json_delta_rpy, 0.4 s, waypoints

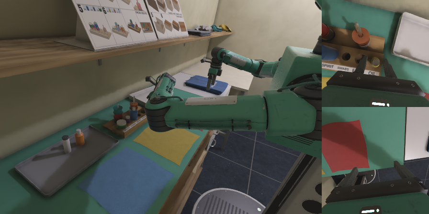R 446 -368 162, 0 0 -100, 0 -100 0, 110. L 708 -31 59, 50 0 -87, 0 -100 0, 48. Base. Camera 237 743 546, 39 -79 -48, -86 -49 10

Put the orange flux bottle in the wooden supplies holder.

{"right": {"position": {"x": 0.0, "y": -0.1, "z": -0.1}, "rotation": {"roll": -0.1, "pitch": 0.0, "yaw": 0.0}}, "left": {"position": {"x": -9.7, "y": 3.9, "z": 43.7}}, "base": {"forward": 0.0, "left": -0.1, "turn_left": 0.0}}
